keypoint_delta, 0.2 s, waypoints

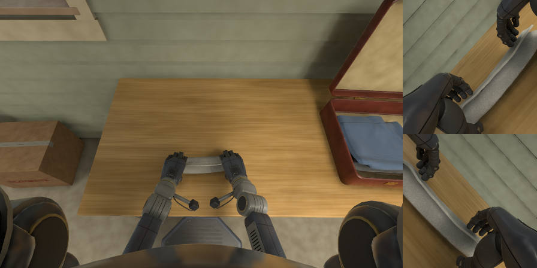R 99 726 264, 0 93 37, -28 -35 89, 55, tips 15 12 124, 21 82 125, 4 82 125, -13 82 122, -28 84 110. L -83 725 256, 0 93 37, -27 35 -90, 55, tips 15 -12 124, 21 -82 125, 4 -82 125, -13 -82 122, -27 -85 109. Base. Head 1 60. Camera 1561, 0 87 50, 100 0 0

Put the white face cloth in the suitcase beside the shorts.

R500508500499498505502500497t500500500i500499500m500499500r500499500l500500500 L500508500502497506499500497t500499500i500501500m500501500r500500500l500502500 E500499
